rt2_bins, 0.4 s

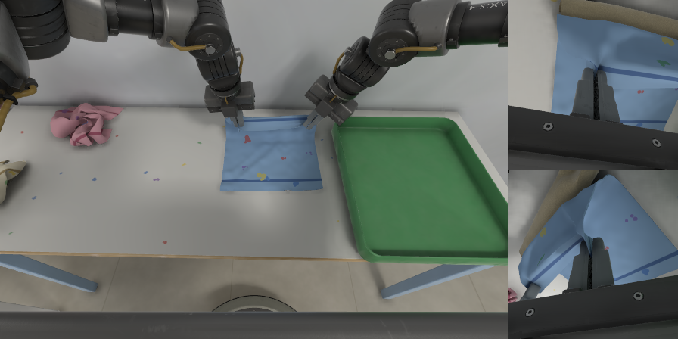R 603 -148 99, 14 34 -93, -55 -76 -36, 2. L 609 43 100, 17 -14 -97, -5 -99 14, 3. Base. Head 0 55. Camera 123 0 568, 57 0 -82, 0 -100 0

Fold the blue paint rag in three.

0 121 129 123 128 128 128 248 121 128 124 128 128 128 247 128 128 128 128 128
